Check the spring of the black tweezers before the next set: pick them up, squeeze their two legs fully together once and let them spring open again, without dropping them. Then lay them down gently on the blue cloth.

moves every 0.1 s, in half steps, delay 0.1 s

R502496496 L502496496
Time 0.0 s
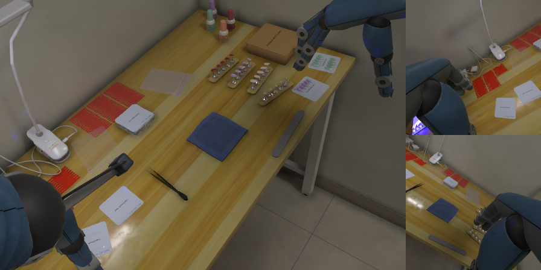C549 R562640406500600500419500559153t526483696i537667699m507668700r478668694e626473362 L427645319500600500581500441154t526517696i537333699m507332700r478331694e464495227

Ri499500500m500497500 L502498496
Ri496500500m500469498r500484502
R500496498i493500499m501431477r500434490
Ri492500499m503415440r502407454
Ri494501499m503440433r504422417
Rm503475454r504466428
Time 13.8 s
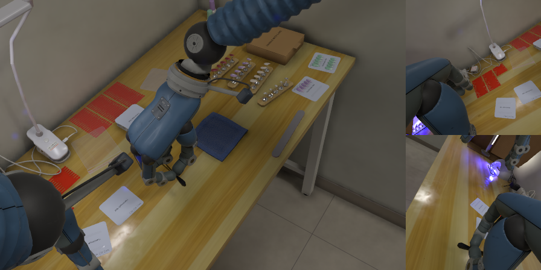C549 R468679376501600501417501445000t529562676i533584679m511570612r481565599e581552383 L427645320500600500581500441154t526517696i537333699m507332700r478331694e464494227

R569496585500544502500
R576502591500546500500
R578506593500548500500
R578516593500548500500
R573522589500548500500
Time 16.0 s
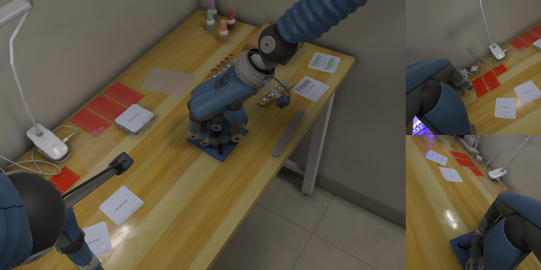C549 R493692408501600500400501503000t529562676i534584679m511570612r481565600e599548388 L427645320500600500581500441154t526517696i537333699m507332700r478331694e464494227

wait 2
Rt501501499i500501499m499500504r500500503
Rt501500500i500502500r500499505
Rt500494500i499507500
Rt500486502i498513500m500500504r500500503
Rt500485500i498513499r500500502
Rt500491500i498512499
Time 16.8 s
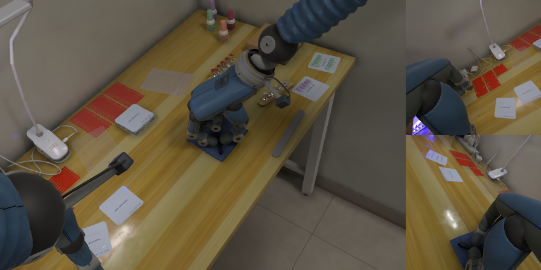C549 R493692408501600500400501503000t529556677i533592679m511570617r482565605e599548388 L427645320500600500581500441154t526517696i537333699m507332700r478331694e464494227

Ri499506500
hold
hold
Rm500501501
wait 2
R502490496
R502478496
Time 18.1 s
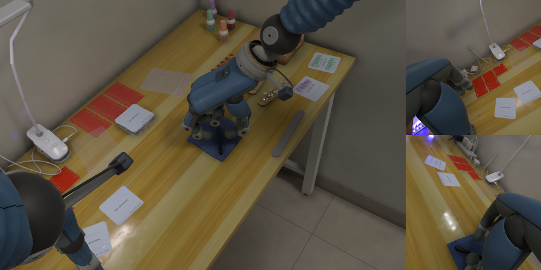C549 R494684407500600501400500503014t529547677i531603678m511570620r482565606e601540388 L427645320500600500581500441154t526517696i537333699m507332700r478331694e464494227

R554388458
R558408458
R550432463
R535456472
R520476482
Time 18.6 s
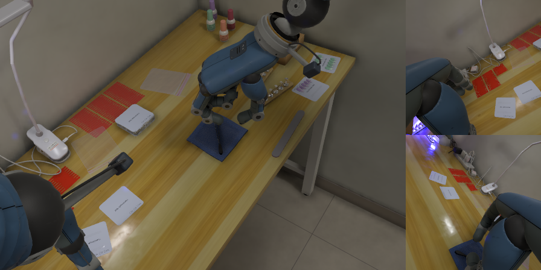C549 R503665401499600502400498503014t529547677i531603678m511570620r482565606e610519386 L427645319500600500581500441154t526517696i537333699m507332700r478331694e464494227

R509488489498500496500
hold
hold
hold
hold
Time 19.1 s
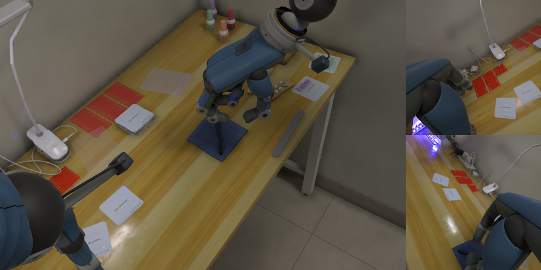C549 R505662399500600500400500503014t529547677i531603678m511570620r482565606e611515385 L427646320500600500581500441154t526517696i537333699m507332700r478331694e464494227

hold
hold
hold
hold
hold
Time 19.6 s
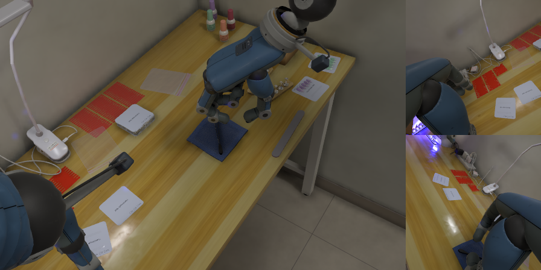C549 R505662399500600500400500503014t529547677i531603678m511570620r482565606e611515385 L427645320500600500581500441154t526517696i537333699m507332700r478331694e464494227

hold
hold
hold
hold
hold
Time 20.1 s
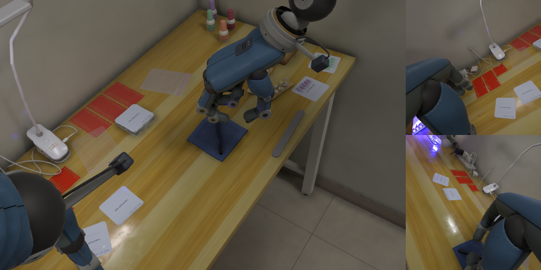C549 R505662399500600500400500503014t529547677i531603678m511570620r482565606e611515385 L427645320500600500581500441154t526517696i537333699m507332700r478331694e464494227

done
